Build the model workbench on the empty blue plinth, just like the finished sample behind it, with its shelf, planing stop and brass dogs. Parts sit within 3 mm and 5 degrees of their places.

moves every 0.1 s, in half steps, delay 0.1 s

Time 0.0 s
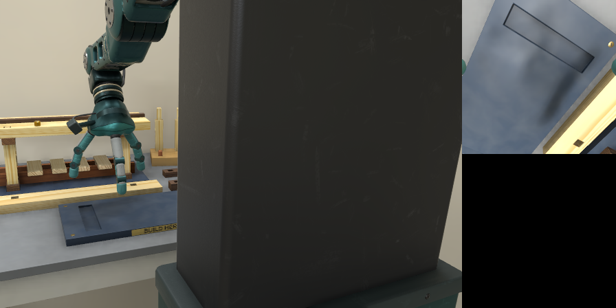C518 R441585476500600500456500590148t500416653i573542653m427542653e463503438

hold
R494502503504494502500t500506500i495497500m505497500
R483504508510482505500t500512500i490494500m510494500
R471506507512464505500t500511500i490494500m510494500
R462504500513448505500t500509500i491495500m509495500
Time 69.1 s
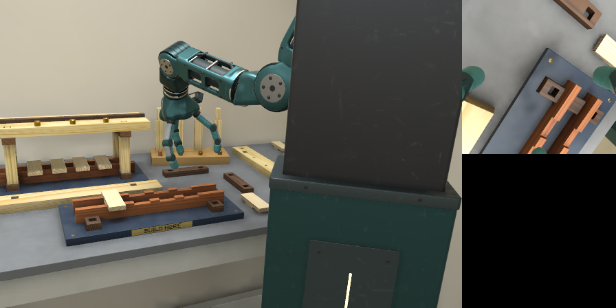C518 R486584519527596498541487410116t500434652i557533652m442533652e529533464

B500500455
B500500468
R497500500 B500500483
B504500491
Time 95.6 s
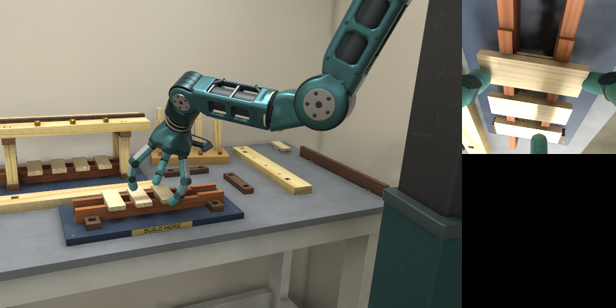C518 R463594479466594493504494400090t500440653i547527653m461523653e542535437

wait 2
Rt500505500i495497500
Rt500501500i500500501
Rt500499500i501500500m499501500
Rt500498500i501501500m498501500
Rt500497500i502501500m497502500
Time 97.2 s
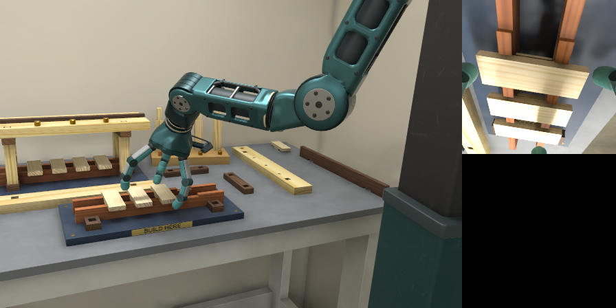C518 R463594479467594493504494400117t500430653i557533652m444533653e542535437

hold
Rt500502500
hold
R502492499
R502476499t500502500
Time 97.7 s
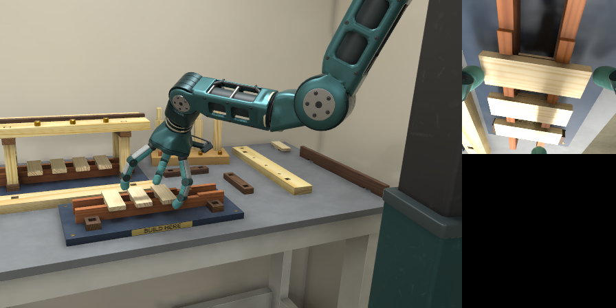C518 R463593479467594493504494400115t500434653i557533652m444533653e543535437

R507464508500502500500t500498500i503502500m497502500
R517458520498506501500t500497500
R535462541496512499500
R553472565493518498500
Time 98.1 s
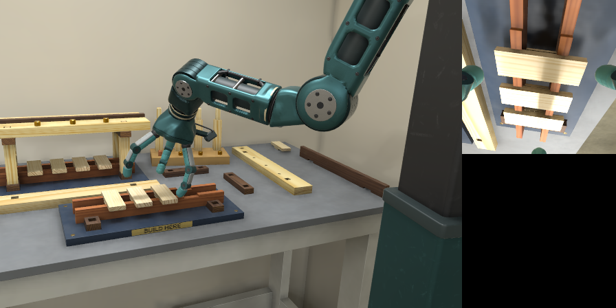C518 R466585483466594494499493400120t500432653i559534652m441534653e544535438

R564480580491524499500
R571482588491526499500
R572482590491526497500
R574480591491526497500
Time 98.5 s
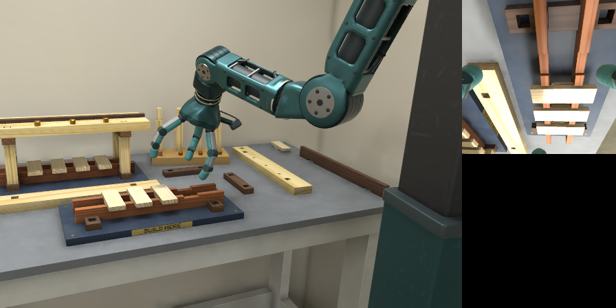C518 R481581501466594493482486403120t500432653i560534652m441534653e547535445

R568482585491524497500
R561486575493522498500
R547488558495518497500
R534492539497512497500
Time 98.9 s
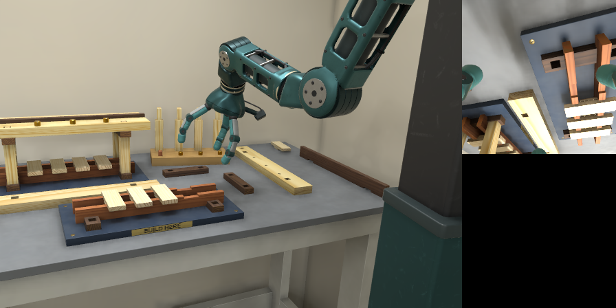C518 R494578516466594493466481408120t500432653i560534652m441534653e548532453

R518494522497506499500
R507498508
hold
hold
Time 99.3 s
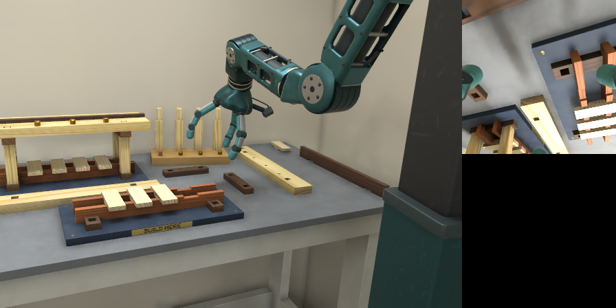C518 R496578519466594493464480409120t500432653i560534652m441534653e548532455

B503500499
B514500497
B528500493
B542499487
